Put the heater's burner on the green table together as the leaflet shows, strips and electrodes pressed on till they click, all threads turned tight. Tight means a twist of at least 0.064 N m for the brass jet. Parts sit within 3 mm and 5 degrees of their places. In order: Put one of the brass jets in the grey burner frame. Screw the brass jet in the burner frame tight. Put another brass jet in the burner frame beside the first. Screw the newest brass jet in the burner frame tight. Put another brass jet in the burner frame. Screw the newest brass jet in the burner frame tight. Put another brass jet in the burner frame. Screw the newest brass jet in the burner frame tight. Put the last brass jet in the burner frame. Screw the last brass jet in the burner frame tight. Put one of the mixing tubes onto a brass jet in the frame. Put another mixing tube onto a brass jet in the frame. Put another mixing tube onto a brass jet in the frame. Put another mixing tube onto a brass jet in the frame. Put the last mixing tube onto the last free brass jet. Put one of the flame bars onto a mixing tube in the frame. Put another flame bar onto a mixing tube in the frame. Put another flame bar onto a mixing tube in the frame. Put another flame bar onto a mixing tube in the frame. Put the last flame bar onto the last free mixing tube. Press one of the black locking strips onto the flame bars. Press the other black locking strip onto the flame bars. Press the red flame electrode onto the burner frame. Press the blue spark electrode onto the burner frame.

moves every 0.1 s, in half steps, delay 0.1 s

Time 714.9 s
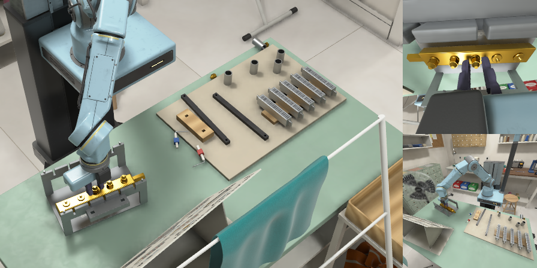C549 R445833492500600500428500431020e455739560

R491500503500388500500
R490498500500392500500
R492500501500398500500
R494500499500422500500e474498500
R496500499500450498500
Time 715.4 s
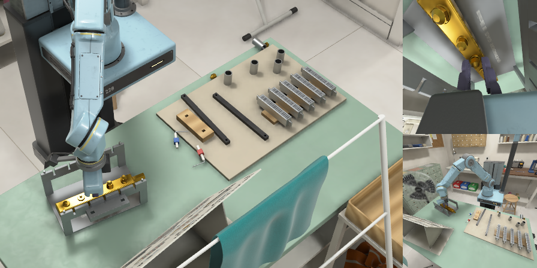C549 R442833492499600500523500403020e443736559

R501500496500476498500
R501500494500494500480
hold
hold
R498500500
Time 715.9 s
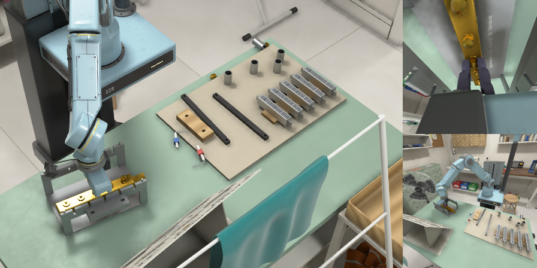C549 R442833491499600500545500411013e441737559

hold
hold
hold
hold
R500500500500518500500
R500500502500538500500
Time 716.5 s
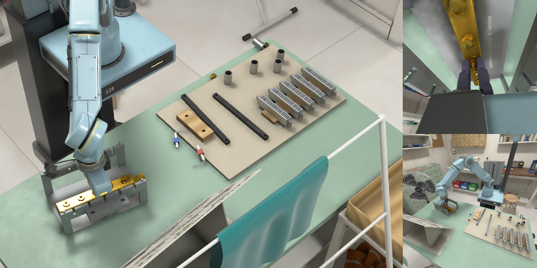C549 R442833491500600500545500411012e441737558

R502500500500568500500
R504500501500594500500
R504500501500608500500
R504500499500612500500e550508502
R502500498500612502500
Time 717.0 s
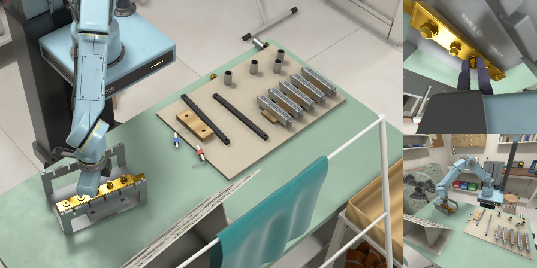C549 R443833491500600500477500403012e447738559

R502500498502614502500
R501500496502612500500
R501500496500612500500
R499500496500614500500
R499500496502614500500e549530498
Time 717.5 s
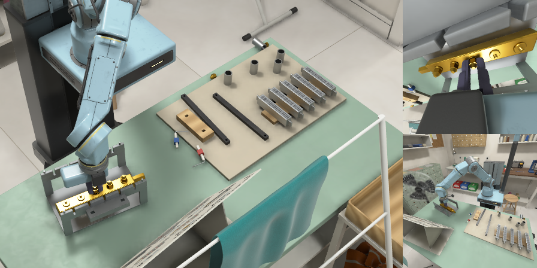C549 R444833490500600499403500474012e460741559

R497500495502614500500
R496500497502612500500
R494500497502614500500
R494500497500614500500
R494500499500612500500e543540495
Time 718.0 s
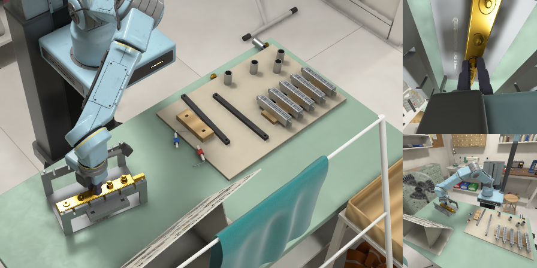C549 R444833489500600500432500573012e472750558

R494500499500612500500
R494500501500612500500
R494500501500614500500
R493500503500614500500e534548493
R495500503500614500500
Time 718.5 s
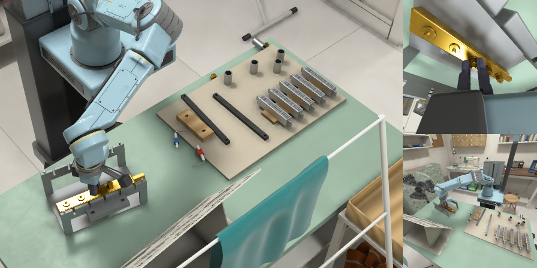C549 R442833488500600500532500595012e482760557

R495500503500612500500
R495500505500614500500e527552496
R497500506500614500500
R499498506500612500500
R499498506500614500500e521558495
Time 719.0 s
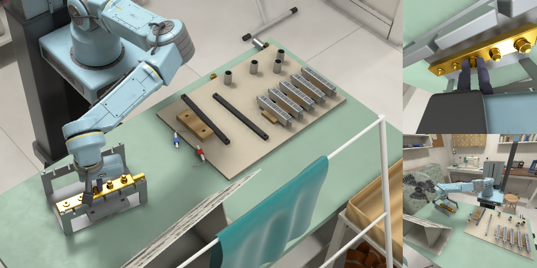C549 R442833490500600500599500517012e490774555

R499498504500614500500
R501498504500612502500
R502498502500602502500
R502498502500578500500
R500498500498550500510
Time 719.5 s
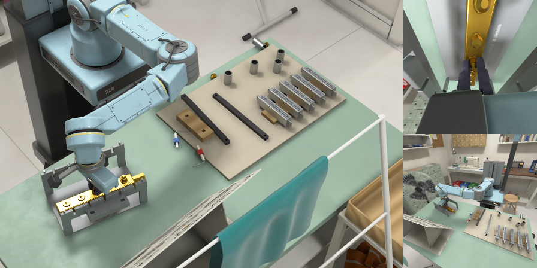C549 R442833491501600500564500423012e494789554

R498498500500524502508
hold
hold
hold
hold
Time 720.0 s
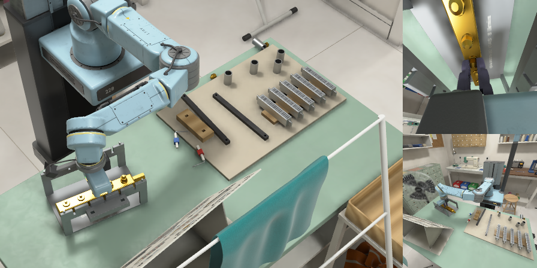C549 R443833491500600500544500410012e495792554

hold
hold
R500500500500496500500
R497500504500484500500
R495500505500464500500
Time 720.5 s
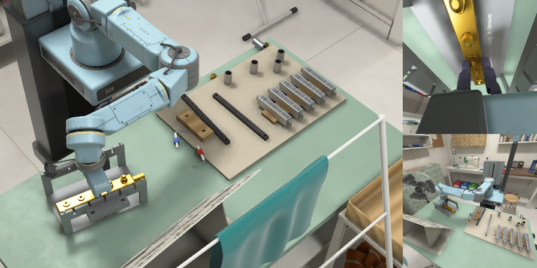C549 R442833491500600500545500411020e494792554

R494500501500434500500
R493500495500408500500e489458502
R493500493500394500500e486452502
R495500491500388500500e482448501
R500498490500386500500e479446503
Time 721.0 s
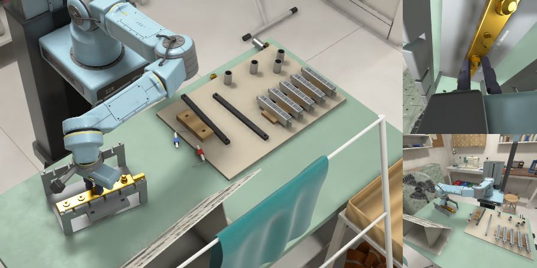C549 R441833491500600500591500459020e492782555

R502500490500388500500e477450502
R501500492500388500500
R503498492500386500500
R507498493500388500500
R507500493500386500500
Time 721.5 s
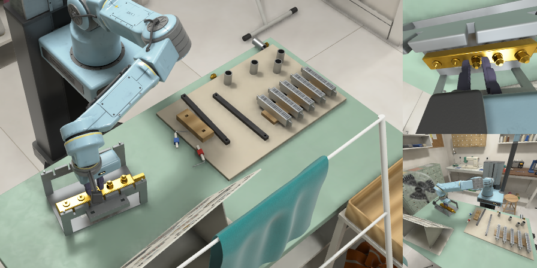C549 R441833489500600500579500561020e486768556

R509500495500388500500e471460503
R511498498500388500500e473462506
R510498500500388500500
R510500502500386500500
R507500505500388502500
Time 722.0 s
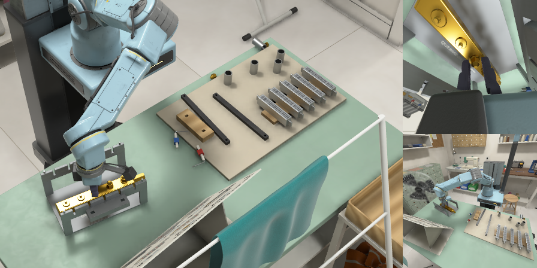C549 R443833487500600500483500599020e477756557

R507500507500388502500
R507500507500388500500
R505500509500388500500e465470504
R502500511500388500500e467474505
R502500511500386500500
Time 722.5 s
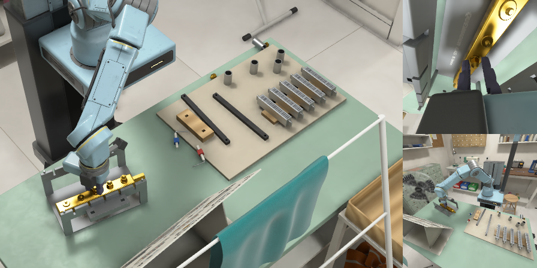C549 R445833489500600500405500532020e467746559

R499500508500388500500
R496498510500388500500
R494498509500388500500
R493500507500388500500
R493500505500388500500
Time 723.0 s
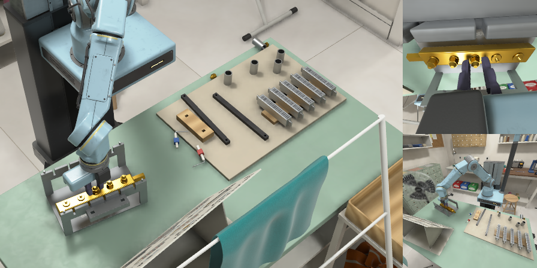C549 R445833492500600500428500431020e455739560

R491500503498388500500e461490502
R491500503498392500500e462492500
R492500501500400500500e460494497
R492500499500422500500
R496500497500450500500
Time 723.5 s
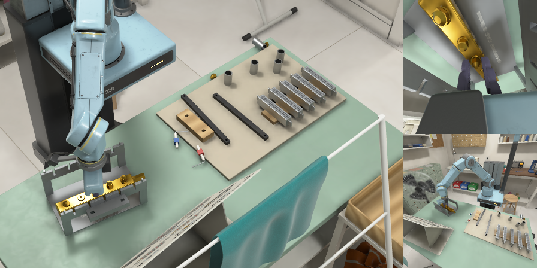C549 R442833492500600500523500403020e443736559

R501500496500476500500
R501500494500494500480
hold
R502500498
hold
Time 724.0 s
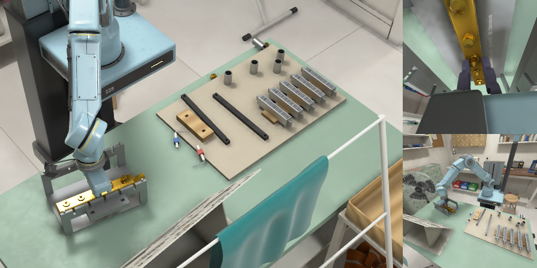C549 R442833491499600500545500411020e441737559

hold
hold
hold
hold
hold
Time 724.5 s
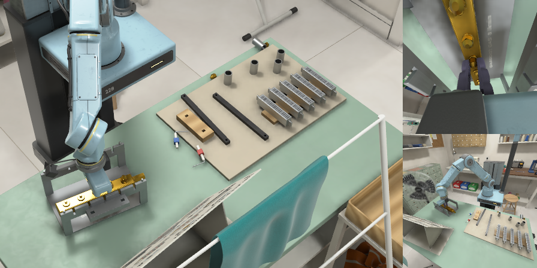C549 R442833491499600500545500411012e441737559

hold
R500500502500516500500
R502500502500538500500
R502500502500568500500
R504500501500594500500
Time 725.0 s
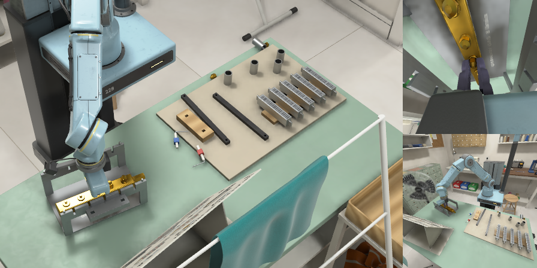C549 R443833491499600500532500405012e442737559

R504500501500608500500
R504500499500612500500e548510502
R504500499500612500500
R503500496500614500500
R503500496502614500500
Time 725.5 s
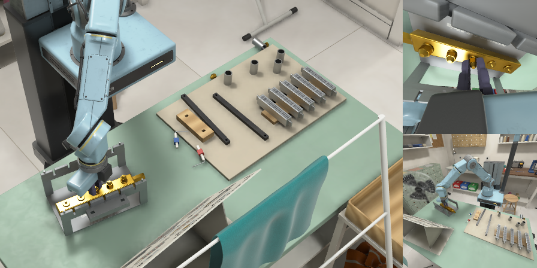C549 R444833491500600499439500421012e453739559

R501500496502614500500
R499500496500612500500e549524498
R499500496500614500500
R497500495502614500500
R497500495502614500500
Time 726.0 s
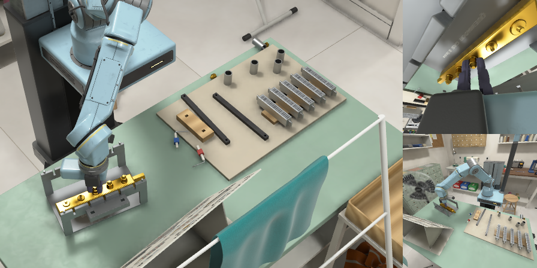C549 R444833489500600499401500517012e465744559

R494500497500612500500
R494500497500612500500
R494500499502614500500e541542495
R494500499502614500500
R494500501500612500500
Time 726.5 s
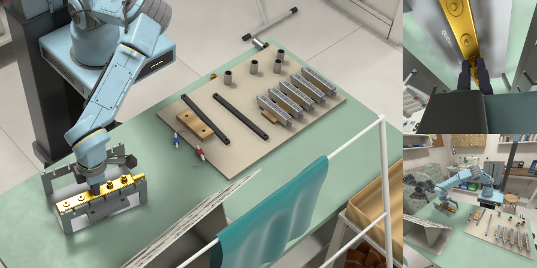C549 R443833488500600500470500595012e476754558

R494500501500614500500
R493500503500614500500e536550494
R493500503500614500500
R495500505500614500500
R495500505500614500500
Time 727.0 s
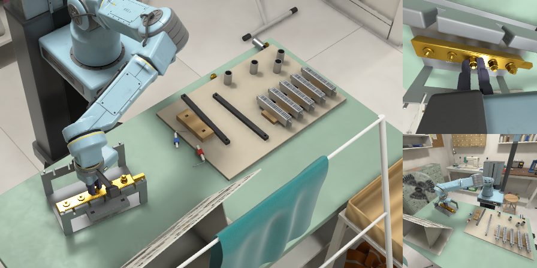C549 R442833489500600500569500572012e486766556

R497500506500612500500e525556494
R497500506500614500500
R499500506500612500500
R499498506500614502500
R501498504500612502500
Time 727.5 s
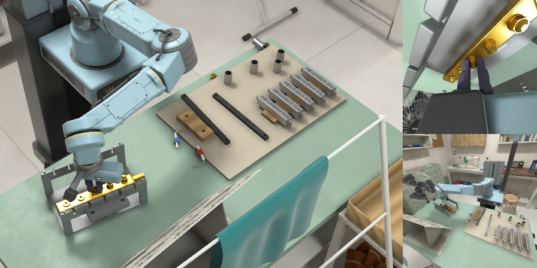C549 R442833490501600500596499473012e492780555

R501498504500602500500e509556493
R502498502500580500500
R500498502500552502500
R500498500500526500500
hold
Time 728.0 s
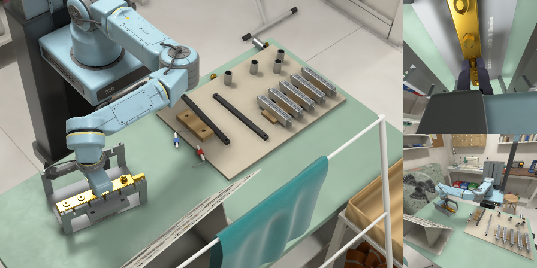C549 R442833491500600500546500411012e495792554

R498498500
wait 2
R498498500500502502500
R498498500500504502500
R498498500500504500500
hold
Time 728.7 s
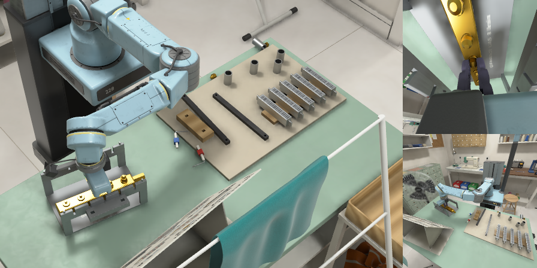C549 R443833491500600500542500409012e495793554

hold
R498498500500502500510
R498498500500502500508
hold
hold
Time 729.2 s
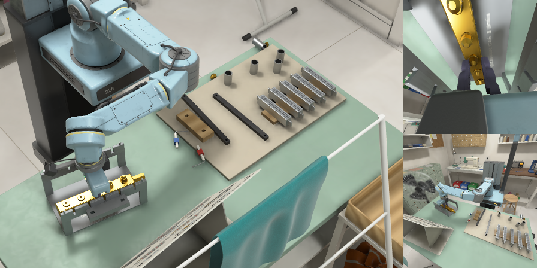C549 R442833491500600500541500409020e494793554

R500496502
R499486504
R497462506
R497436504
R508420513500494500500
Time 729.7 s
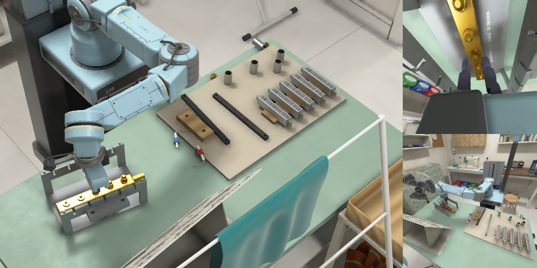C549 R442827492500600500541500409020e494790554

R523418534500482500500
R543438560500470500503
R557476581500460500500
R566504592500454500500
R567510598500452500500
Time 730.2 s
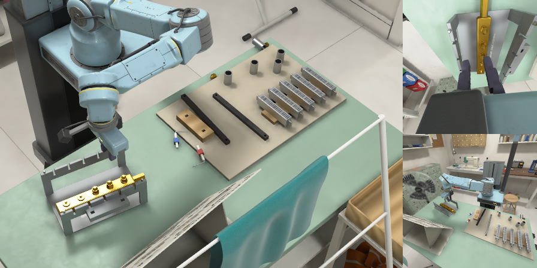C549 R452813506501600499562499422023e502772567

R568510601502452500500
R569512599502452502500
R567512596500452502500
R567510598500452500500
R567512598502452500500
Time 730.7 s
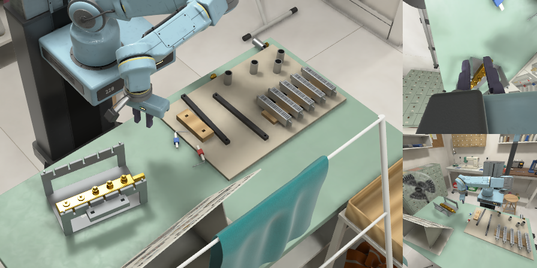C549 R471816533501600499591499458023e518766597

R567512596502454500500e524492620
R569510599500452500500
R569510599500452500500
R567510596502452500500
R567512596502452500500
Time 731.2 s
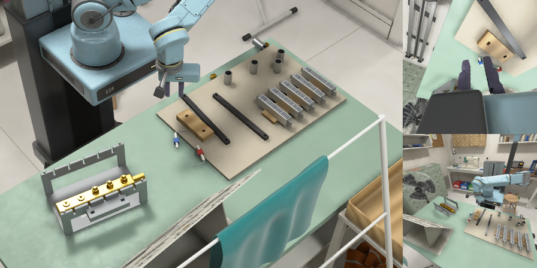C549 R490819560501600500600499502023e523763631

R567510596500454500500
R567510598500452500500
R565512596500452500500
R565516594502454500500
R557530581502460500500
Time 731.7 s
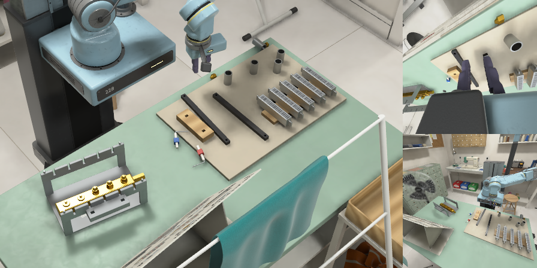C549 R508822586500600500589500546023e518763665

R539550555500472500500
R523556532500484500500
R510542514
R502524502
R500510500
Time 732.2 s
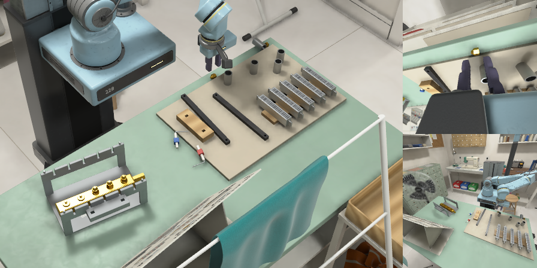C549 R516833597500600500579500562023e515771678

R500502500
hold
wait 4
R500508500
R500518500
R500530500
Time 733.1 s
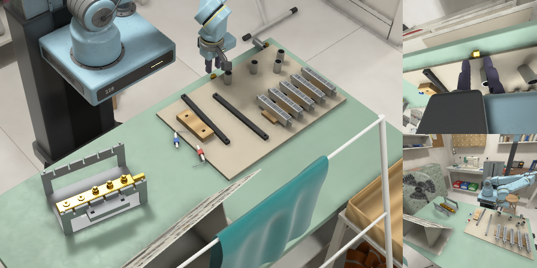C549 R516835597500600500579500561023e516772678

R500536500
R500530500
R500520500
R502510500500498498500
hold
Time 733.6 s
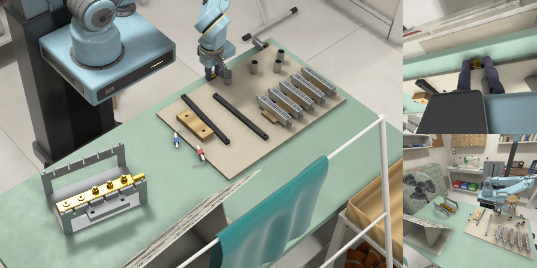C549 R516842597500600500579500562023e518778678

R502500502
hold
R500500500500500500477
hold
hold
